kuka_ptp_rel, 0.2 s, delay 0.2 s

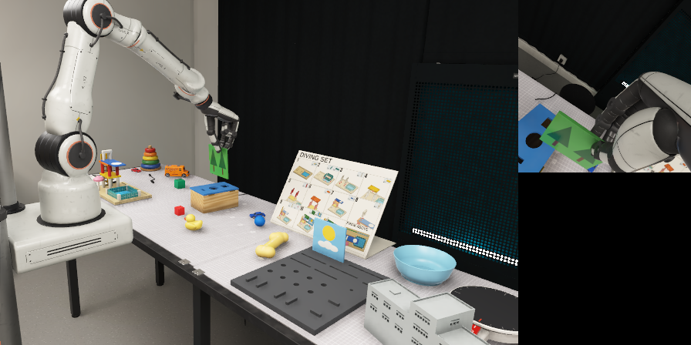R joints -13 9 112 -31 22 29, 675 132 275, 10 2 -100, 100 0 10, 1, tips 21 54 177, 34 77 178, 9 76 178, -14 61 79, -31 60 72. Torso joints 518. Base. Camera -312 -1126 587, 67 70 -25, 73 -68 3

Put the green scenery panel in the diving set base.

PTP_REL {A1 -5.46, A2 1.88, A3 -1.99, A4 -6.40, A5 3.36, A6 8.15}
GRIP(0.0)
